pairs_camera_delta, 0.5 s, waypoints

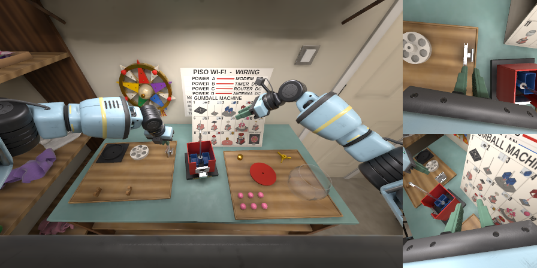R 172 -87 599, -63 26 74, 49 -60 63, 29. L -176 42 659, 2 48 88, 99 8 -7, 12. Base. Head 0 44. Camera 627, 0 -72 -70

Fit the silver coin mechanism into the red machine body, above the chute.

R: position x=+0 y=+0 z=+0 | L: position x=-8 y=+14 z=+38 rotation rx=+2.6 ry=-5.0 rz=-6.1 grip=+20 | base forward=+0 left=+0 turn_left=+0.0
